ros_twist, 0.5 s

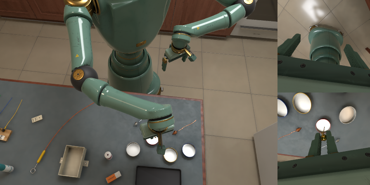R 619 -200 914, 0 0 -100, -19 -98 0, 14. L 338 90 853, 0 1 -100, -1 -100 -1, 110. Camera 771 -360 1683, -40 23 -89, 48 88 1

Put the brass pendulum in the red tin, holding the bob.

right_twist: {linear: {x: 0.000, y: 0.000, z: 0.000}, angular: {x: 0.00, y: 0.00, z: 0.00}}
right_gripper: {position: 0.000}
left_twist: {linear: {x: 0.000, y: 0.000, z: 0.000}, angular: {x: 0.00, y: 0.00, z: 0.00}}
left_gripper: {position: 0.110}
